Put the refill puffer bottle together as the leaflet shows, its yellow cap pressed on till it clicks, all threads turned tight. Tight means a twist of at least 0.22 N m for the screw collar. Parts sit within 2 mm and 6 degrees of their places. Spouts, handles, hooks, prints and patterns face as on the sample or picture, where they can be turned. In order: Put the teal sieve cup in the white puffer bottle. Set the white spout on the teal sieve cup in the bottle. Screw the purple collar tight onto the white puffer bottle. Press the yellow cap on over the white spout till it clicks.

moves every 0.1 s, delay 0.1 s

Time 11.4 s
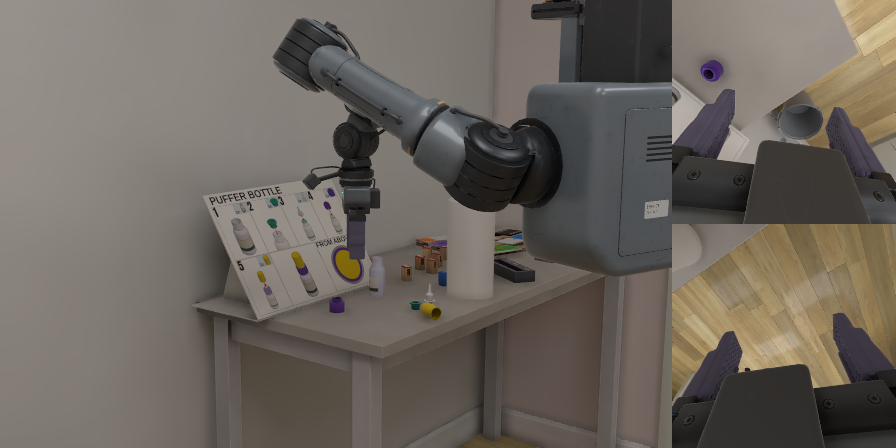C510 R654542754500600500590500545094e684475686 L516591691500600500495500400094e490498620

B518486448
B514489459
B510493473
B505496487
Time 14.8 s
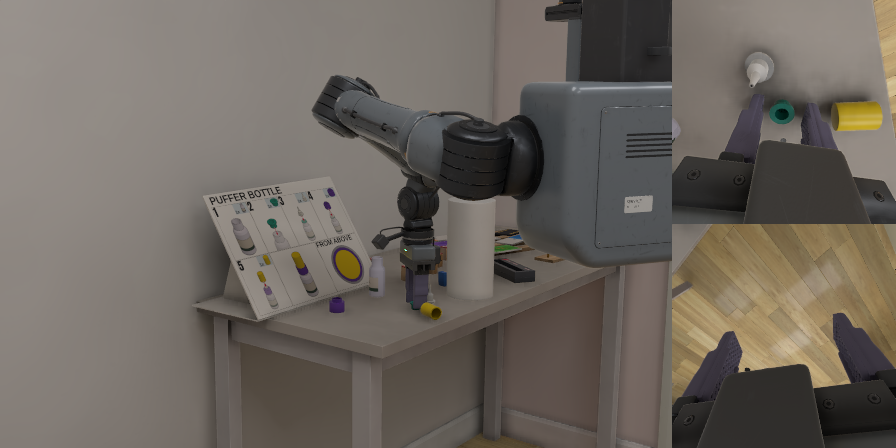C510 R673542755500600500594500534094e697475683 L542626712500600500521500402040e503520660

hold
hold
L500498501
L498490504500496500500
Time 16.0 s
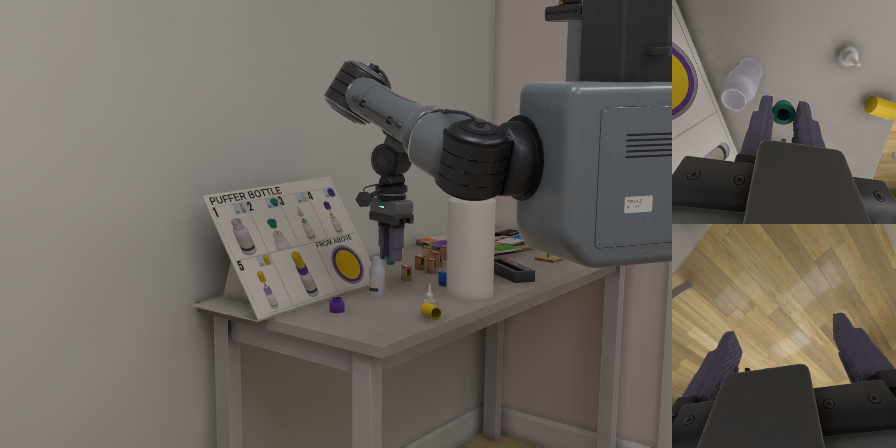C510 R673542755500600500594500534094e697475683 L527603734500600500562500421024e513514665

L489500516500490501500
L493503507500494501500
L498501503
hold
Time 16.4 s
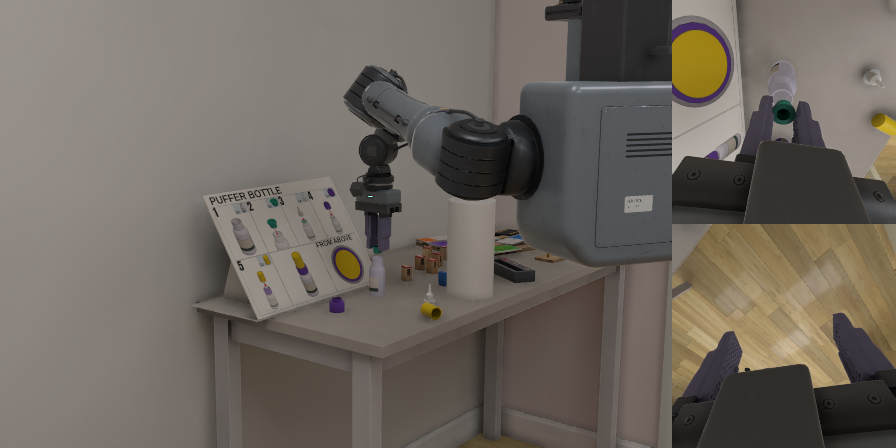C510 R673542755500600500594500534094e697475683 L522602740500600499572500430024e518516668

hold
L501505500
L500509501
L500509501
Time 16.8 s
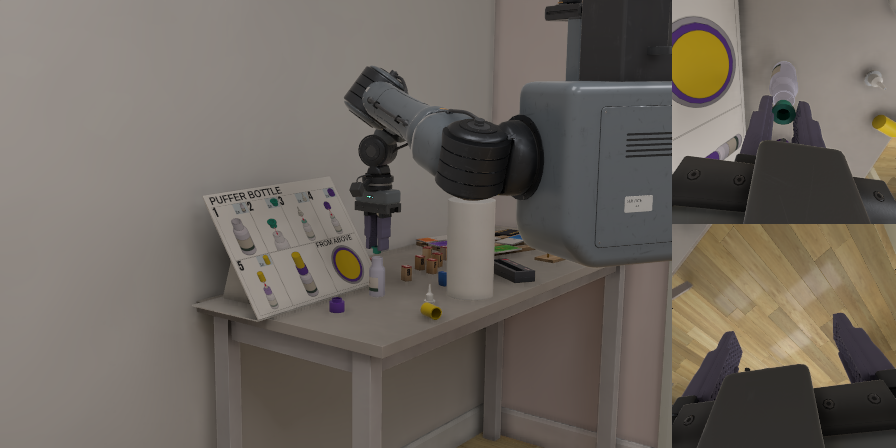C510 R673542755500600500594500534094e697475683 L522603741500600500572500430024e518518668

L500507500
L500507500
L500506500
L500503500
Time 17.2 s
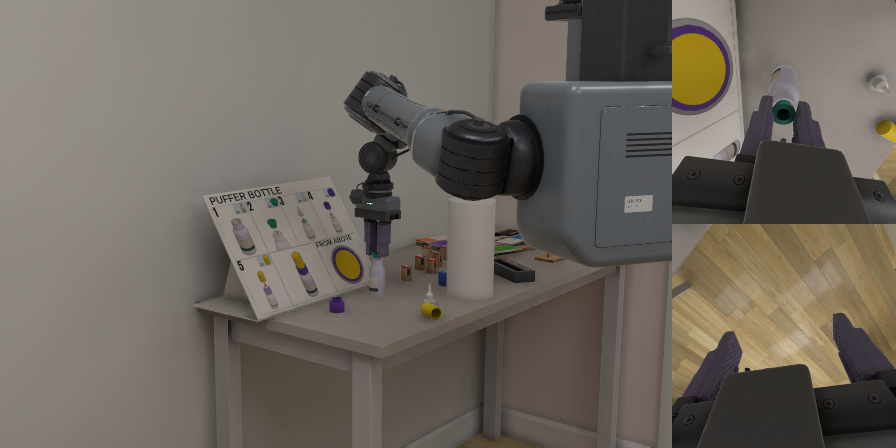C510 R673542755500600500594500534094e697475683 L522607741500600500572500430024e517519668

L500501500
hold
hold
L500501500500500500513
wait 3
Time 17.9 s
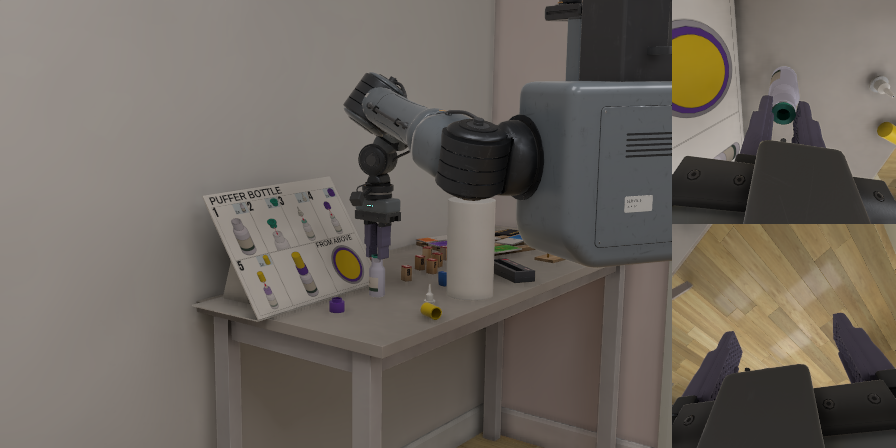C510 R673542755500600500594500534094e697475683 L522607741500600500572500430024e517519668

hold
hold
L503495498500499500500
L507488495500498500500
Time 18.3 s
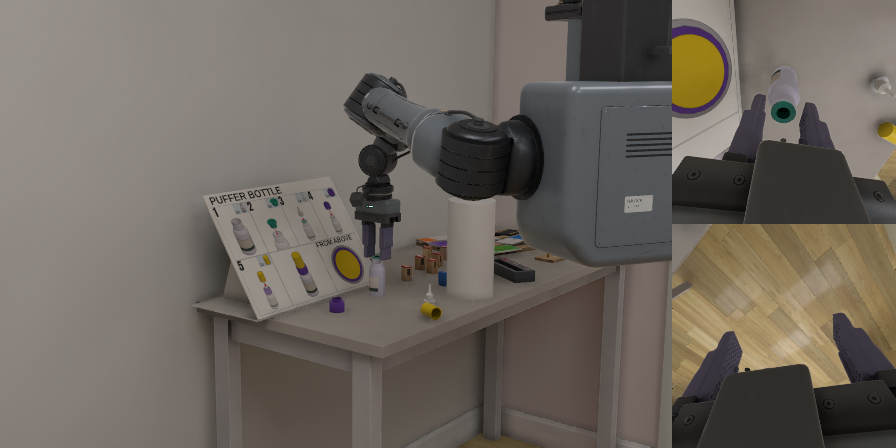C510 R673542755500600500594500534094e697475683 L523607740500600500572500431037e517519668

L515486489500495500500
L526489481500493500500
L534499475500493500495
L537510473500492500500e490495493
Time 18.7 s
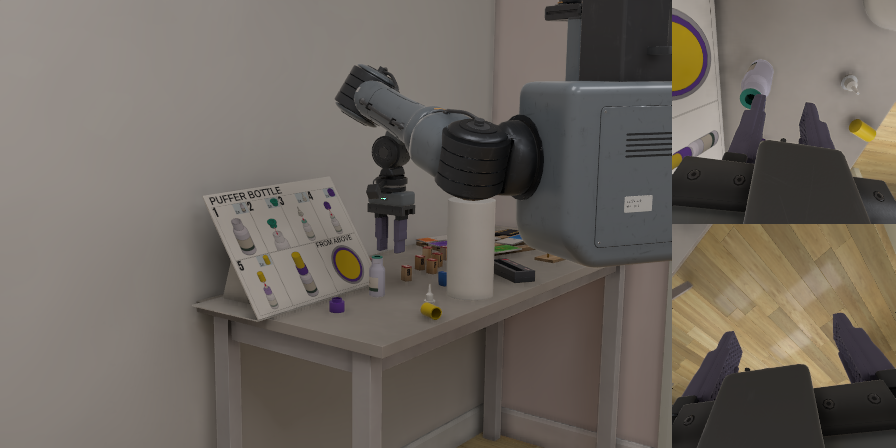C510 R673542755500600500594500534094e697475683 L534603733500600500578500437037e512515665

L535519474500492500500e495497496
L531524477500492499500e497506500
L524523482500493499500
L517517487500495500500
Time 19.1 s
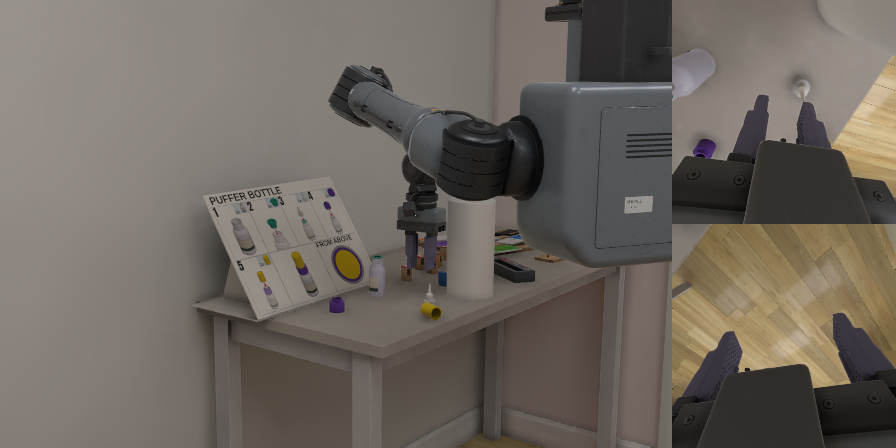C510 R673542755500600500594500534094e697475683 L547612723500600500585500447032e510517664

L510510493499496500500
hold
L500500500500500499500
hold
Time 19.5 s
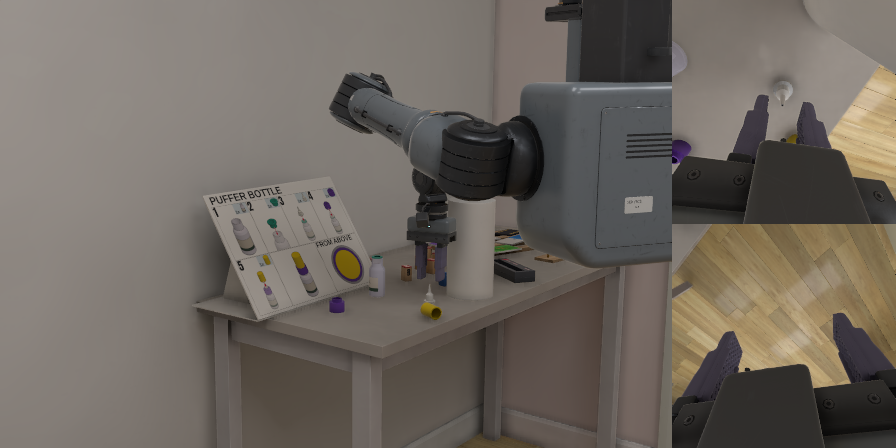C510 R673542755500600500594500534094e697475683 L550614721500600500587500450032e510519665

hold
hold
L500508500
L500515500
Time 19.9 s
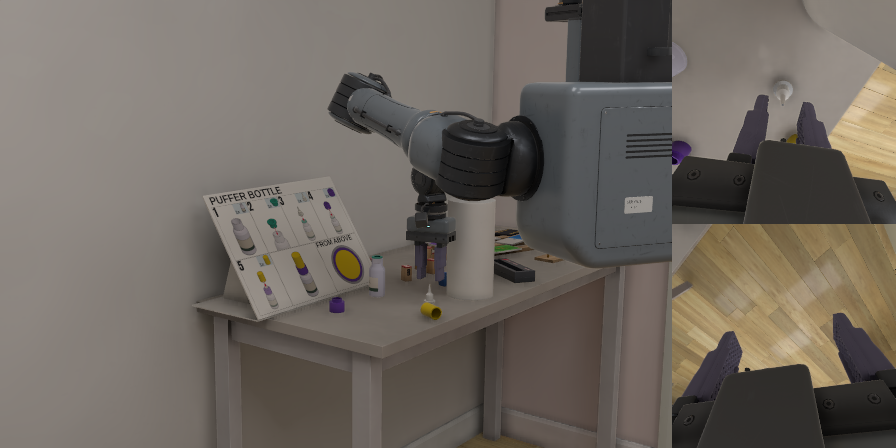C510 R673542755500600500594500534094e697475683 L550616721500600500587500450032e510520665

L501519500
L500519501
L500518500
L500514500
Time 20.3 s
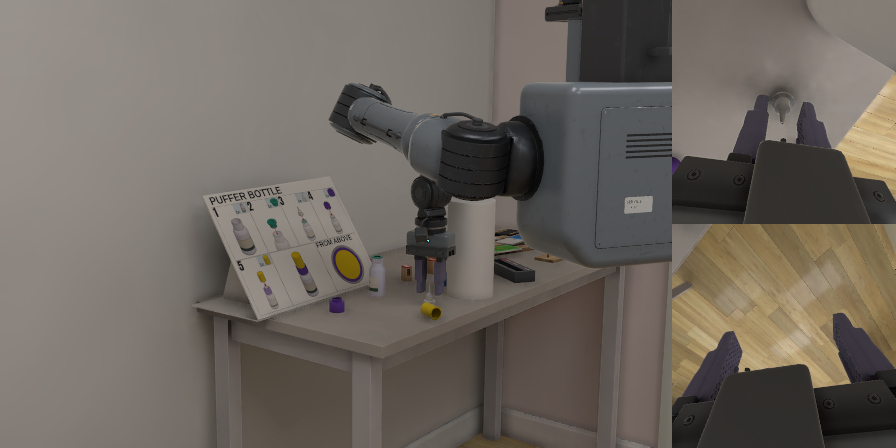C510 R673542755500600500594500534094e697475683 L550624721500600500587499450032e510525666

L500508500
hold
hold
L500500500500500500481
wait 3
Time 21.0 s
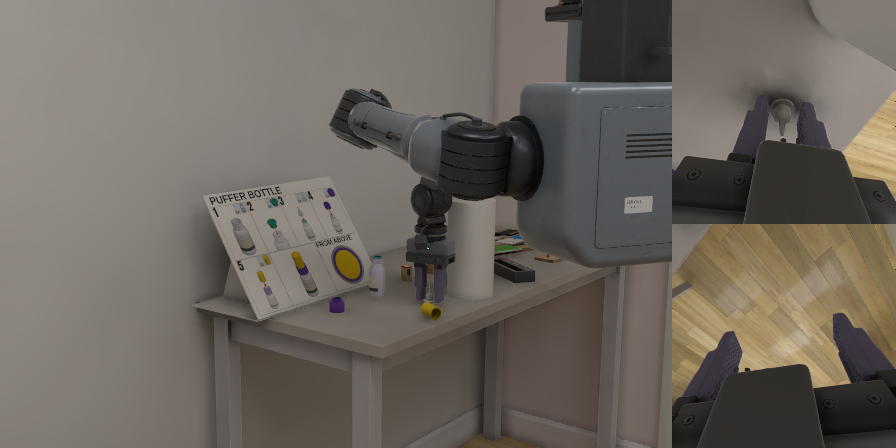C510 R673542755500600500594500534094e697475683 L550626721500600500587500450032e511526666

hold
hold
hold
hold
L499498500
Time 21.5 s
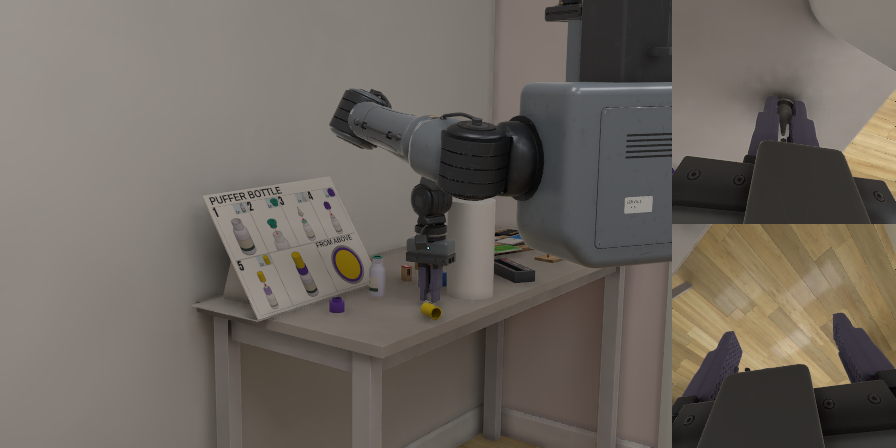C510 R673542755500600500594500534094e697475683 L550626721500600500587500450015e511526666

L497490502500497500500
L493480506500493500500e499486497
L482473513500489500500
L472469520500486500500
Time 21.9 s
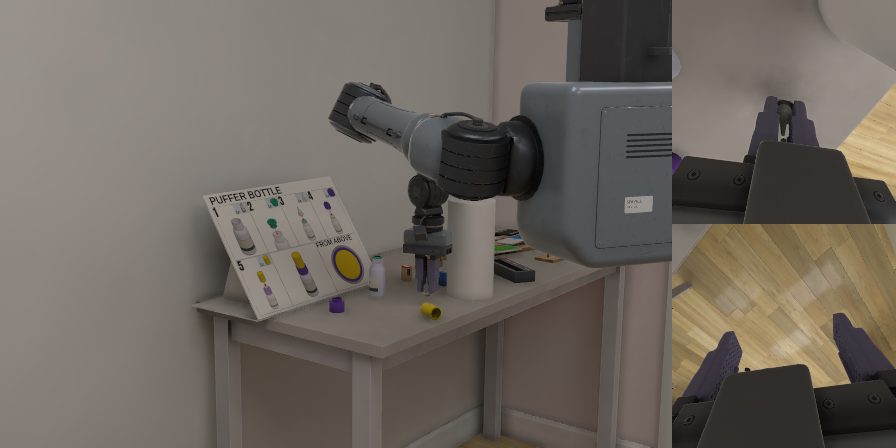C510 R673542755500600500594500534094e697475683 L546618724500600500591500459015e510521665

L467467523500485500500
L467468524500485501500
L467472524500485500500
L468476523500485500500e516490506
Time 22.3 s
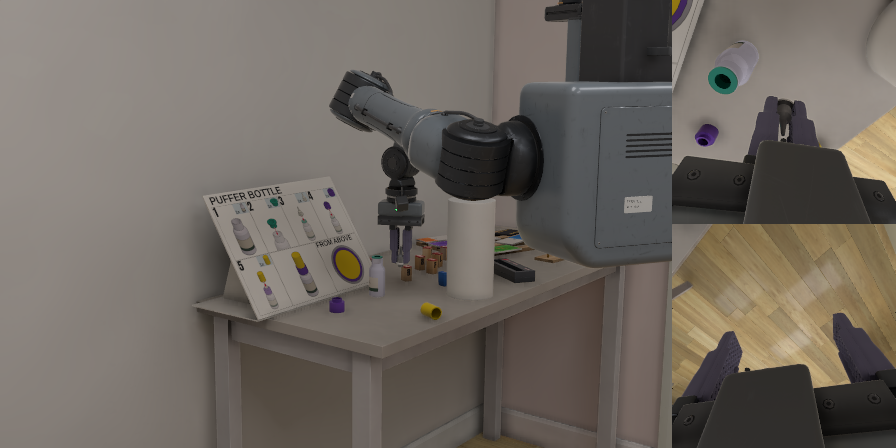C510 R673542755500600500594500534094e697475683 L531604734501600500598499481015e512517665

L474486519500488501500e517492506
L482494514500492501500
L491500507500496500500
hold
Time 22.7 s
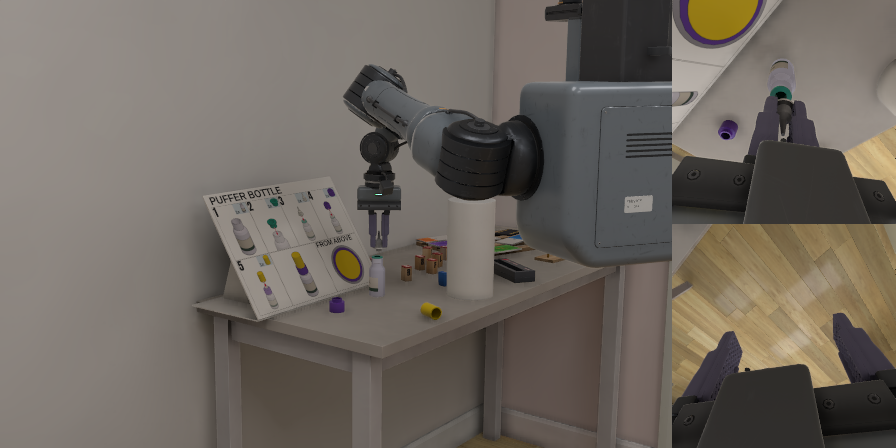C510 R673542755500600500594500534094e697475683 L523601741500600500600500495015e518516668

hold
hold
L500503500
L499507500
L499508500
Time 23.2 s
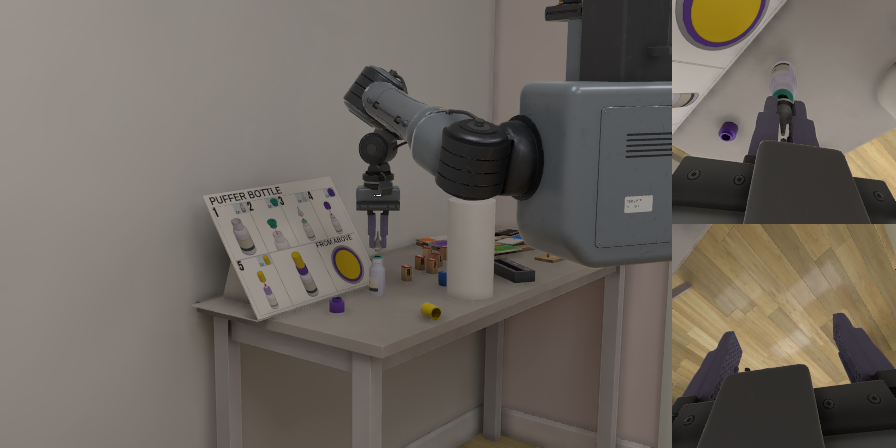C510 R673542755500600500594500534094e697475683 L522602741500600500600500494015e517517668

L500507500
L500506500
L500505500
L500503500
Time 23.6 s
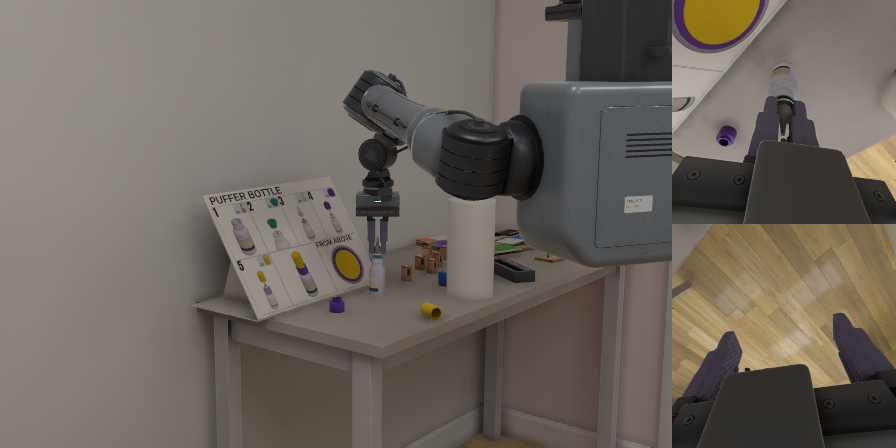C510 R673542755500600500594500534094e697475683 L522605741500600500600500494015e517519668

hold
hold
L500500500500500500513
hold
hold
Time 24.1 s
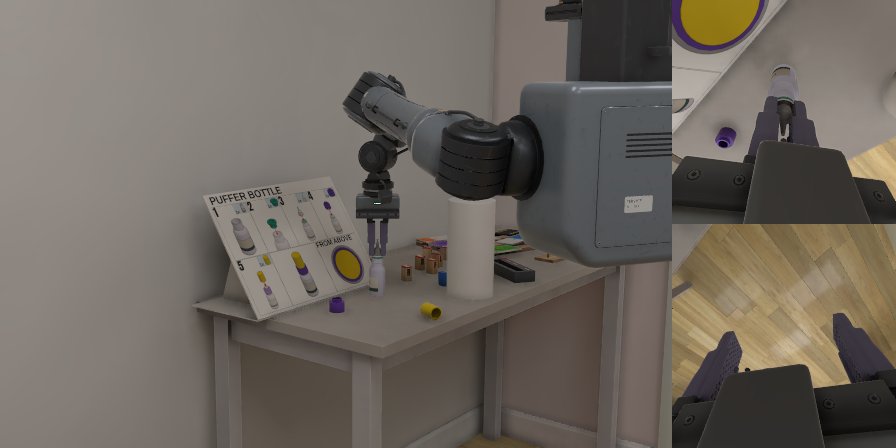C510 R673542755500600500594500534094e697475683 L522605741500600500600500494018e517519668

hold
L500498500500499500521
L500490500500497500500
L499481499500495500500
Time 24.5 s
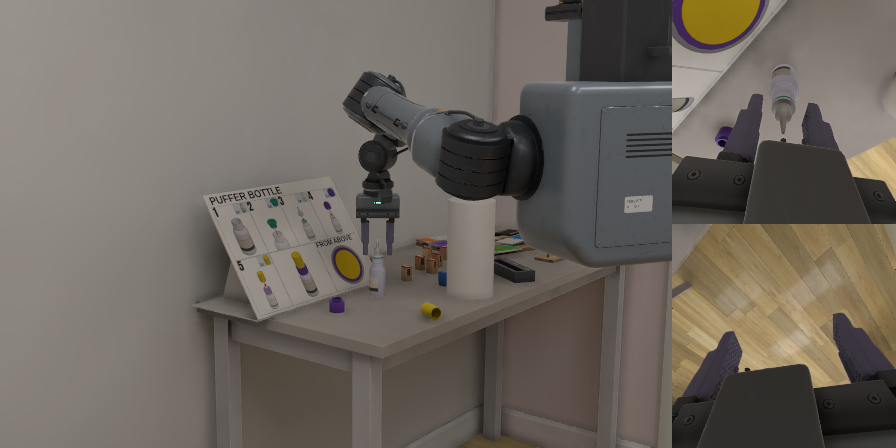C510 R673542755500600500594500534094e697475683 L523603741500600500600500497049e517518668

L494472492500491500500
L488469484500488500500e483473483
L481481474500488500500e471477476
L476500466500488500500e461490472
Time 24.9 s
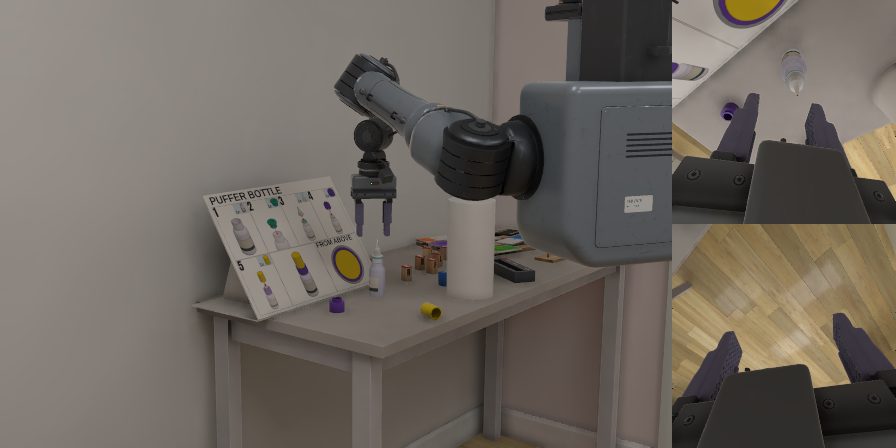C510 R673542755500600500594500534094e697475683 L517592734500600500599500512049e509509661

L476517465499487500500
L478527469500487500500
L481534472500488500500
L482536474500488500500
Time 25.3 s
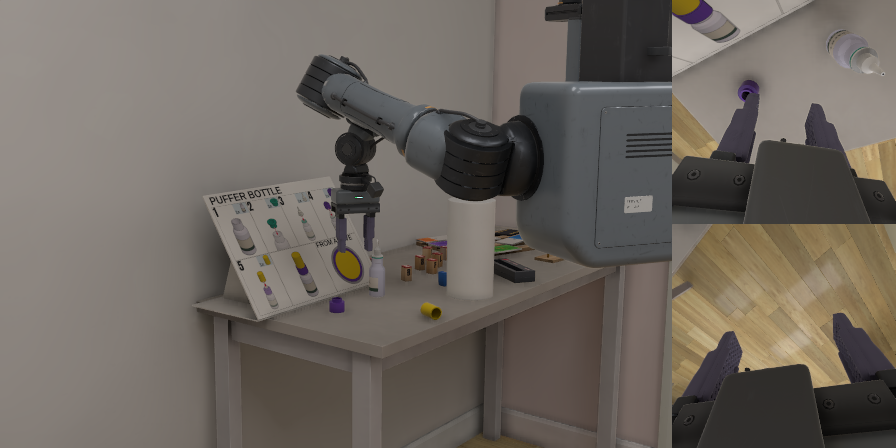C510 R673542755500600500594500534094e697475683 L507603720500600500595500532049e493513650

L483535475500487500500
L485532478500488500500
L488524484500491500500
L492516489500493500500
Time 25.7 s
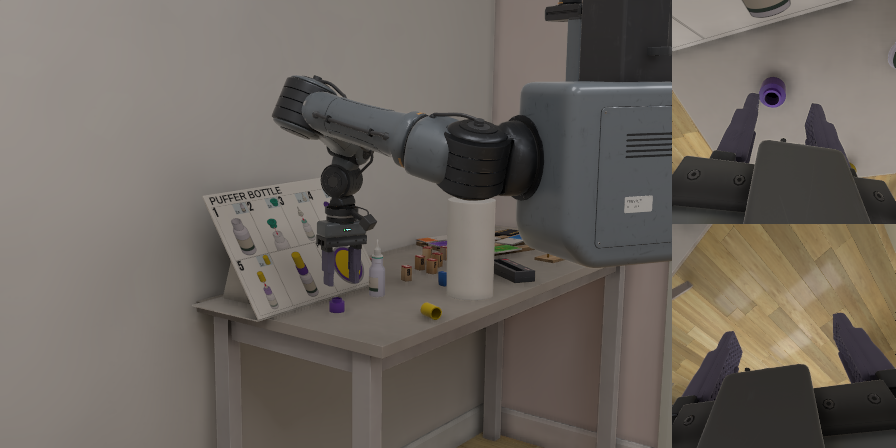C510 R673542755500600500594500534094e697475683 L501617710500600500588500548049e484521643

L496508495
hold
L500500500
hold
L500502500
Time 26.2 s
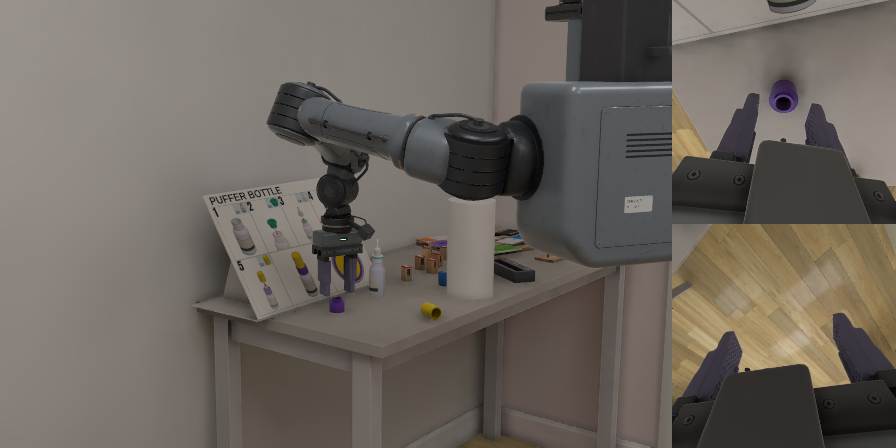C510 R673542755500600500594500534094e697475683 L500619709499600500586500551049e483522642

L500510500
L499518500
L499520500
L500518501
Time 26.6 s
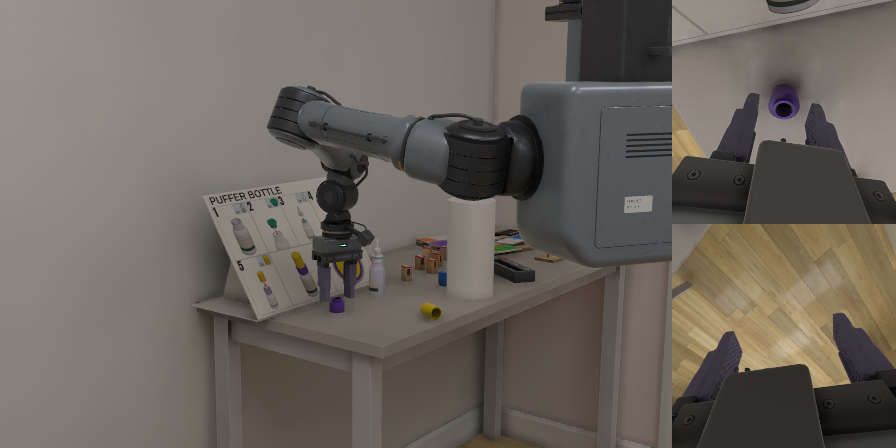C510 R673542755500600500594500534094e697475683 L500624709500600500586500550049e484526643

L500510501
L500503500
L500500500
L500500500500500500480
hold
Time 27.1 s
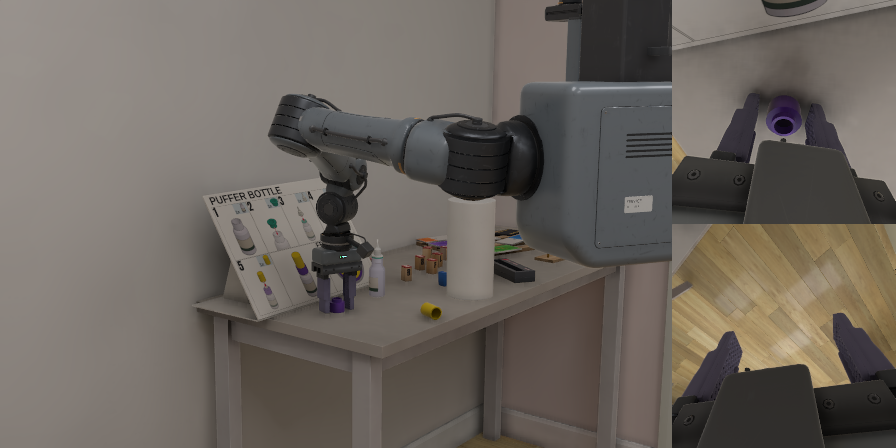C510 R673542755500600500594500534094e697475683 L500628709499600500586500551049e484528644

hold
hold
hold
hold
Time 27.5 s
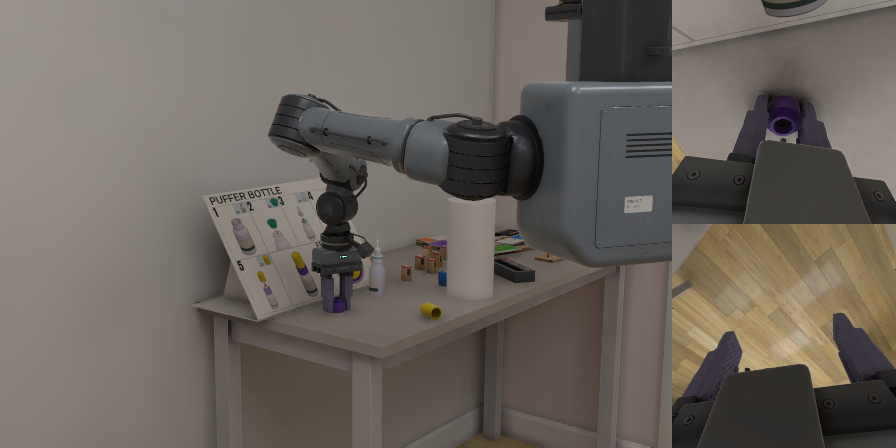C510 R673542755500600500594500534094e697475683 L500628709499600500586500551032e484528644

L501498500
L502489502500499500496
L504479506500498500500
L509470514500497500500
L516463523500497500500e517481515
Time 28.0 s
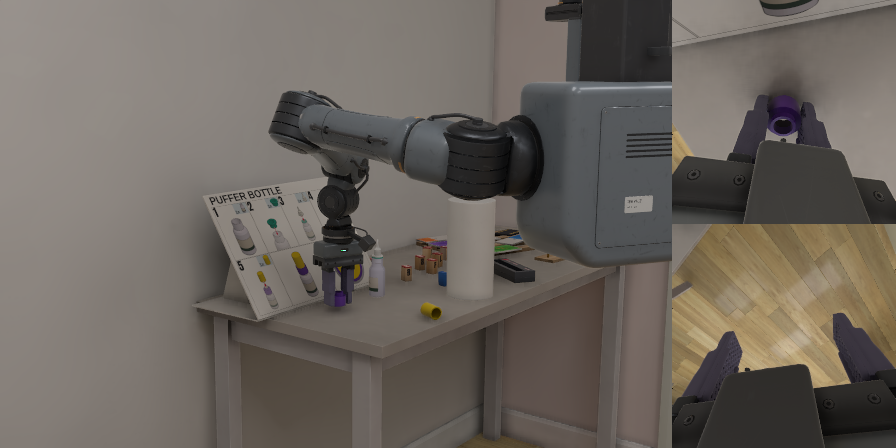C510 R673542755500600500594500534094e697475683 L501622711500600500585500552032e485524645

L519460526499497500500e522478518
L520459527500496500500
L521462529500496500500e530480521
L522465531500497500500e537479524
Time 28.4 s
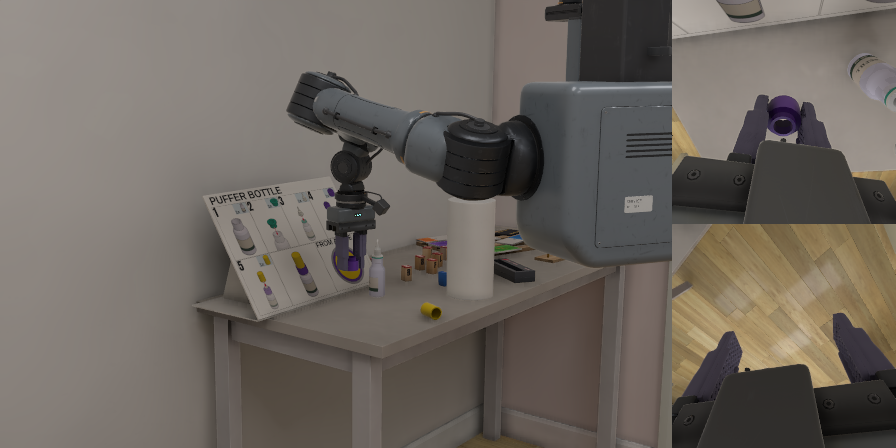C510 R673542755500600500594500534094e697475683 L509604723500600500582500557032e497515654

L524472534500497500500e541486525
L524481534500496500500
L520491527500497500500
L514498519
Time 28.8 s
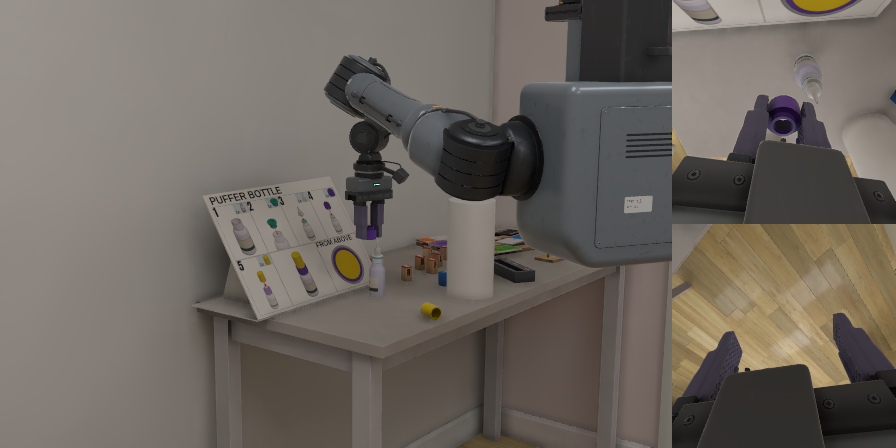C510 R673542755500600500594500534094e697475683 L520593737500600500579500561032e515512665

L507501509500499500500
hold
L499500500
hold
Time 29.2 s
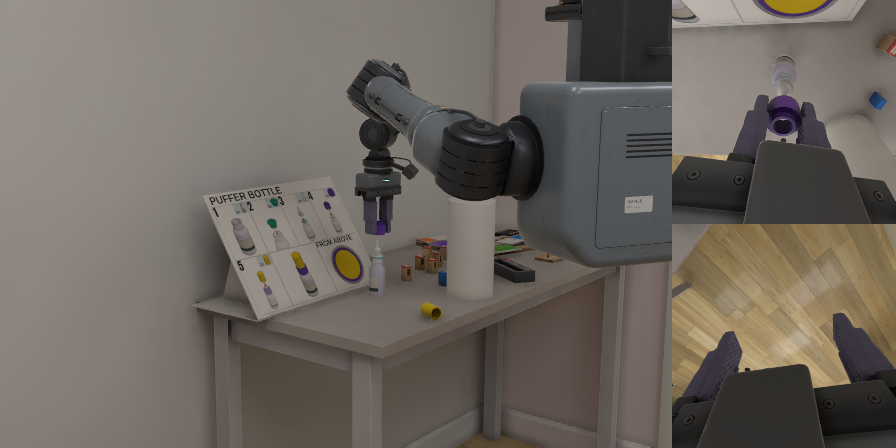C510 R673542755500600500594500534094e697475683 L523593740500600500578500562032e518513667

L500502500
L500509500
L499517500
L500522500
